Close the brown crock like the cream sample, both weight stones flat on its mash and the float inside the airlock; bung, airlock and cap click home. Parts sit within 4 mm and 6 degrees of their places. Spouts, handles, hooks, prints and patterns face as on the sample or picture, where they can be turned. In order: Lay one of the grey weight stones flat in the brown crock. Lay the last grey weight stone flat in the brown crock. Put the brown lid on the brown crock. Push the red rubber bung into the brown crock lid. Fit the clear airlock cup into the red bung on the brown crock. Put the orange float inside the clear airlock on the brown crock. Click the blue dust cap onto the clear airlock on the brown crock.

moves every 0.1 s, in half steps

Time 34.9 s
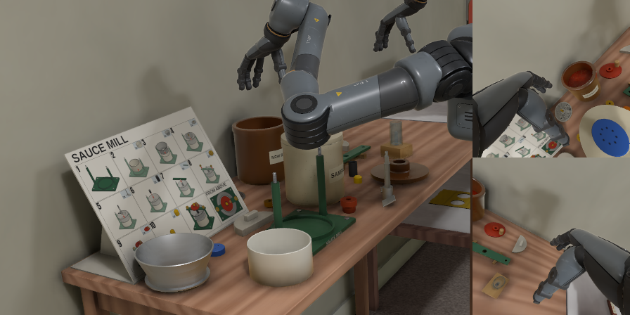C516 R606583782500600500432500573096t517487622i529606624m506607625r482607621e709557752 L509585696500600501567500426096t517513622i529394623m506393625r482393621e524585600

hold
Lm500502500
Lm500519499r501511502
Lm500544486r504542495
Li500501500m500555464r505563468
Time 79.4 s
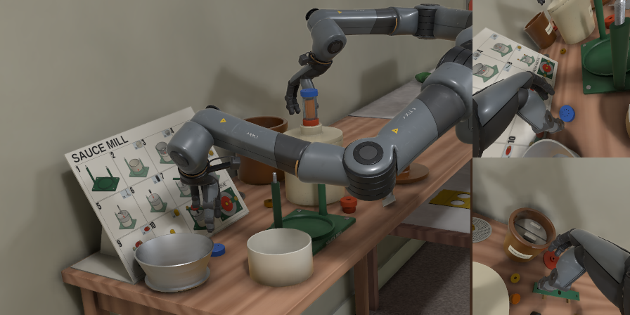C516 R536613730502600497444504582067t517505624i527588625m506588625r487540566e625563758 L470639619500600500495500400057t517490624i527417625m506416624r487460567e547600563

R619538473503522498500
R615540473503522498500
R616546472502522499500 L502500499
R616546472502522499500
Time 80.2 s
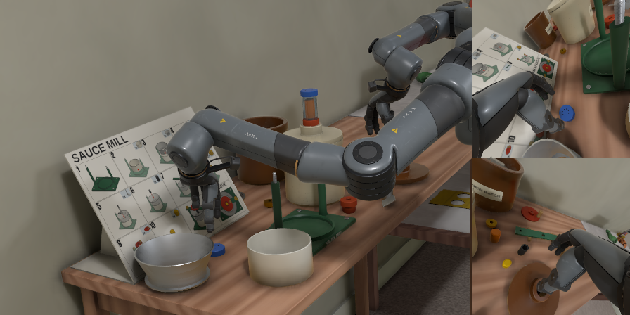C516 R585630720500600500473500596070t517503624i527590625m506590625r487540566e644565765 L470639619500600500495500400057t517490624i527417625m506416624r487460567e547600562

R576528482500514500500e506472499 L500498500
R551518488500510500500e498478497
R525510494e497488499
hold
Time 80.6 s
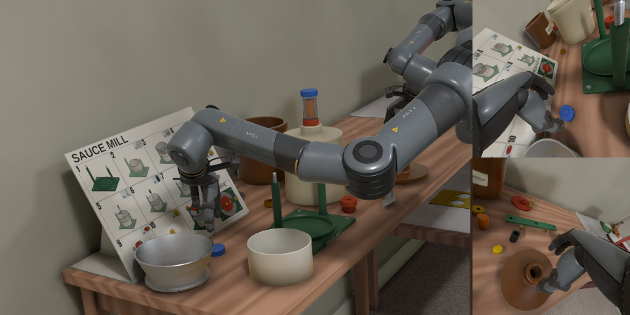C516 R594633718499600500479500598070t517503624i527590625m506590625r487540566e645560765 L470639619500600500495500400057t517490624i527417625m506416624r487460567e547600562

hold
R500500500
hold
hold
R499524498
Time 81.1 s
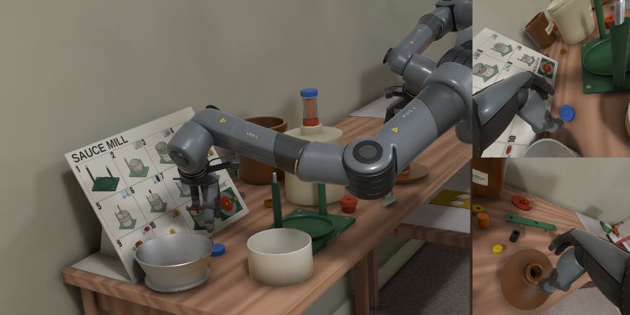C516 R594634718499600500479500598070t517503624i527590625m506590625r487540566e645560765 L470639619500600500495500400057t517490624i527417625m506416624r487460567e547600562

R498548497
R498562497
R499564498
R502552499
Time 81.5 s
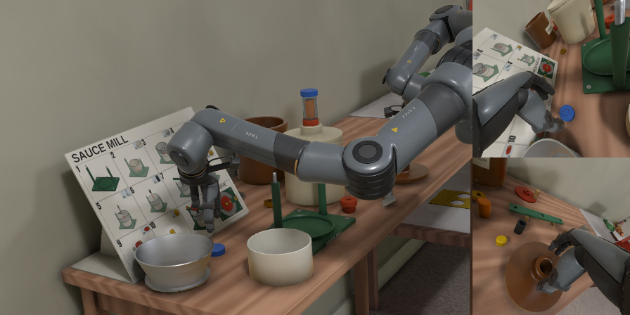C516 R593647717500600500479500598070t517503624i527590625m506590625r487540566e641567764 L470639619500600500495500400057t517490624i527417625m506416624r487460567e547600562

R502534499500500500500
R500516500
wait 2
R500500500t500501500i500498500m500497500
R500502500t500503500i500495500m500495500
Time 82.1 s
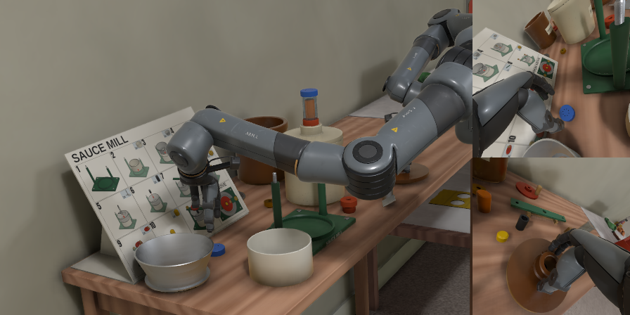C516 R593650717500600500479500598070t517503624i527589625m506589625r487540566e640570764 L470639619500600500495500400057t517490624i527417625m506416624r487460567e547600562

Rm500495500
Rt500503500i500495500m500495500
Rt500503500i500495500m500495500
Rt500503500i500495500m500495500
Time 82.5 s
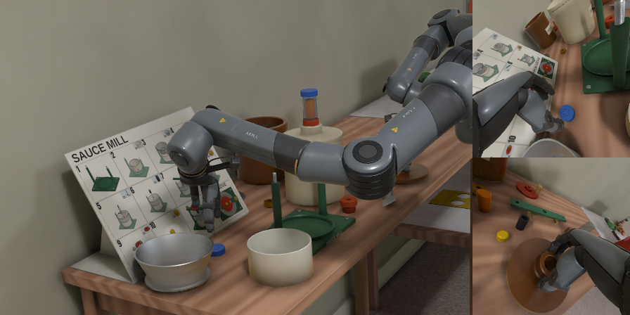C516 R593651717500600500479500598060t517507624i527583625m506583625r487540566e640570764 L470639619500600500495500400057t517490624i527417625m506416624r487460567e547600562

Rt500503500i500495500m500495500
Rt500503500i500495500m500495500
Rt500504500i500495500m500495500
Ri500495500m500495500
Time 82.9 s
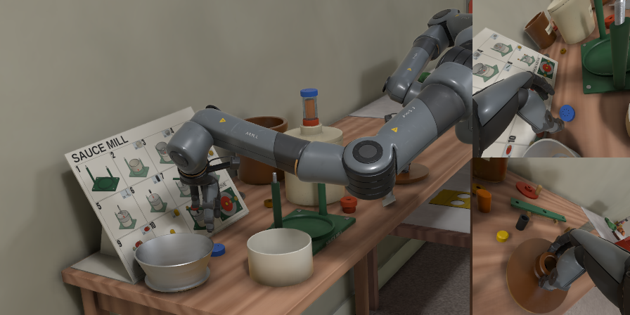C516 R593651717500600500479500598050t517510624i526576625m506576625r487540566e640570764 L470639619500600500495500400057t517490624i527417625m506416624r487460567e547600562

Rt500500499i500499500m500499500
Rt501512499i500495499m500495498r500500499
Rt502526496i499489498m500490496r500500497
R500496500t503534493i499485497m500485495
R500476500i499485497r500500497
R498450501t503534492i499481496m500483495r500500497
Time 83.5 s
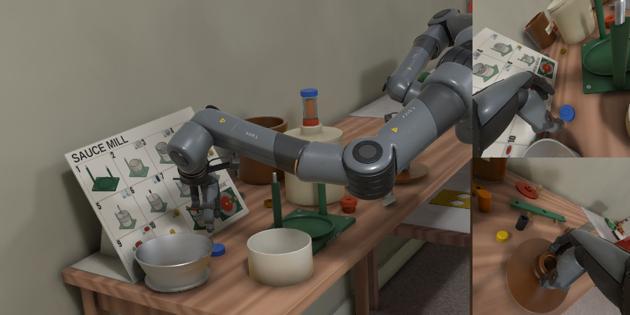C516 R593649717500600500479500598046t517513623i526576625m506575624r487540563e640569764 L470639619500600500495500400057t517490624i527417625m506416624r487460567e547600562

R483422506
R462398511r500500497
R439398518
R419408525r500501497
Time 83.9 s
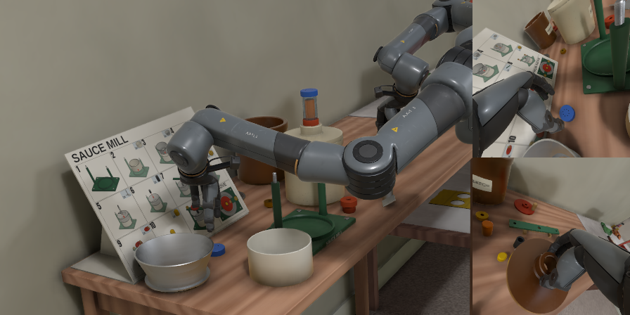C516 R586630720500600500479500598046t516513624i526575625m506574624r487540560e642559764 L470639619500600500495500400057t517490624i527417625m506416624r487460567e547600562

R410416529
R405418529
R405420529r500501499
R402424531
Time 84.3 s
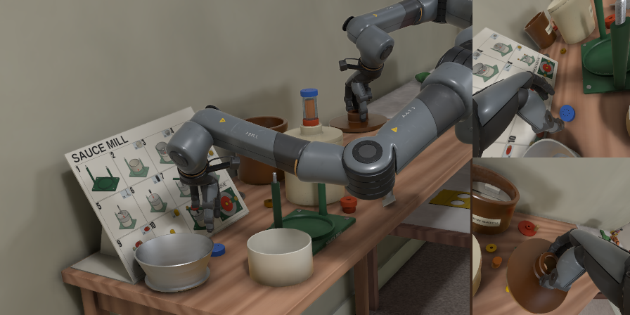C516 R566613726501600500479500598046t516513624i526575625m506574624r487542558e636552761 L470639619500600500495500400057t517490624i527417625m506416624r487460567e547600562

R397440534
R391456535
R384472537
R381484539
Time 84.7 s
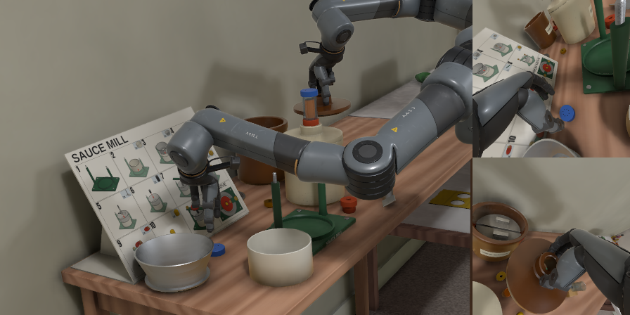C516 R542603733501600500479500598046t516513624i526575625m506574624r487542557e624550755 L470639619500600500495500400057t517490624i527417625m506416624r487460567e547600562

R381490539
R383490538
R386490536
R396490532
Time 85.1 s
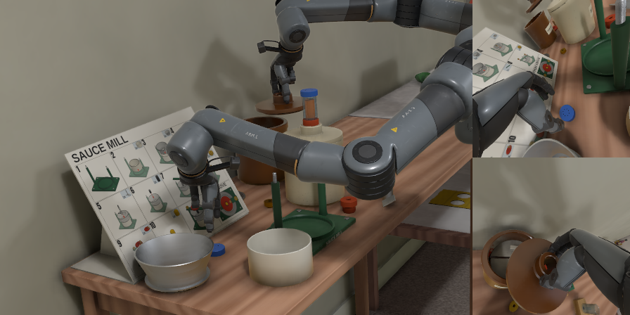C516 R517602741501600500479501598046t516513624i526575625m506574624r487542557e608552743 L470639619500600500495500400057t517490624i527417625m506416624r487460567e547600562

R421492524
R451494515
R477494509
hold
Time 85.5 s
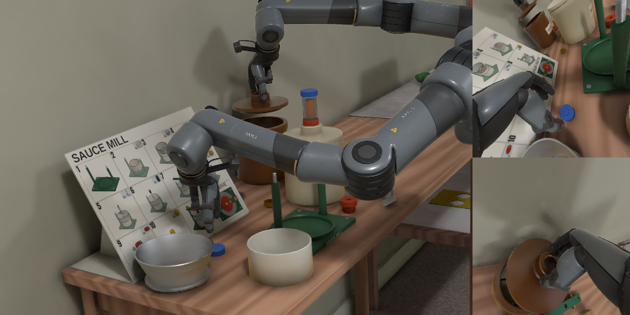C516 R504601744501600500479500598046t516513624i526575625m506574624r487542557e599553733 L470639619500600500495500400057t517490624i527417625m506416624r487460567e547600562

L503498501
hold
hold
hold
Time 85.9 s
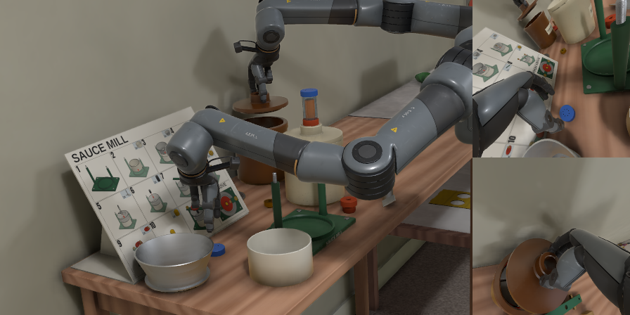C516 R504601745500600500479500598046t516513624i526575625m506574624r487542557e599553733 L470639619500600500495500400057t517490624i527417625m506416624r487460567e547600562

hold
R501494497
L501498497
R499502494498500501500
R496514486
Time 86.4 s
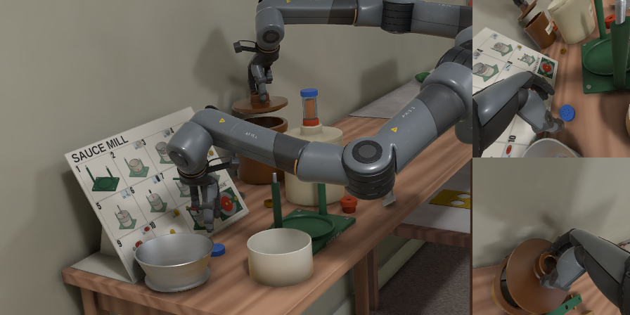C516 R504601744500600500479500598046t516513624i526575625m506574624r487542557e599553733 L470639619500600500495500400057t517490624i527417625m506416624r487460567e547600562

R494524483
R495532484
R499530491 L502500499
R500526496
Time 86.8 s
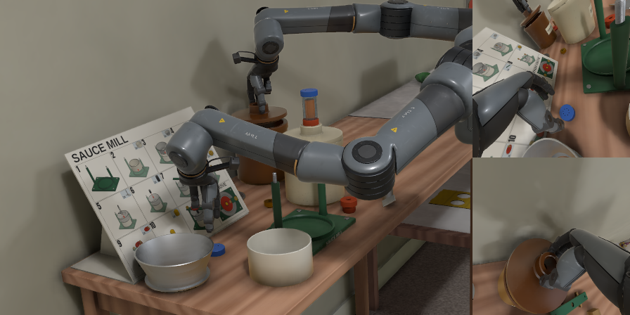C516 R503609741500600500479500598046t516513624i526575625m506574624r487542557e598556731 L470639619500600500495500400057t517490624i527417625m506416624r487460567e547600562

R503518501 L503498501
R503512501
R503506501
hold
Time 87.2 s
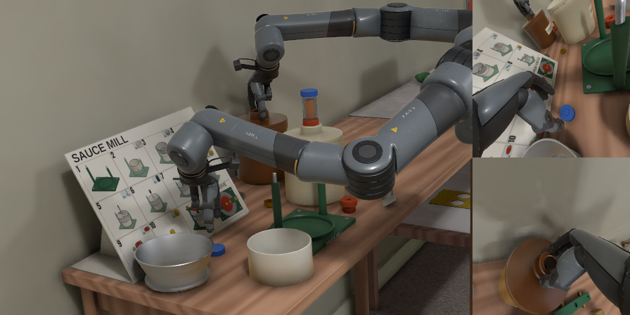C516 R503612741500600500479500598046t516513624i526575625m506574624r487542557e598558731 L470639619500600500495500400057t517490624i527417625m506416624r487460567e547600562

hold
R502500499t502518498i499491499m500492498 L501486502
R502498499t501500500i500499500m500499500 L501478502
Rt500499500i500501500m500501500 L500492500
